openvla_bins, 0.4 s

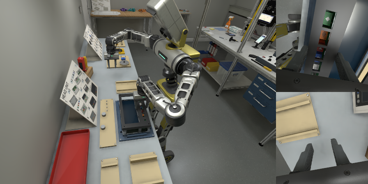R -208 -206 1183, -5 76 64, -98 8 -17, 40. L 22 97 968, -5 77 64, -98 7 -17, 61. Base. Camera 1645, 5 -76 -64

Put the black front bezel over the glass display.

128 128 128 128 128 128 92 127 140 138 128 127 127 118 128 128 128
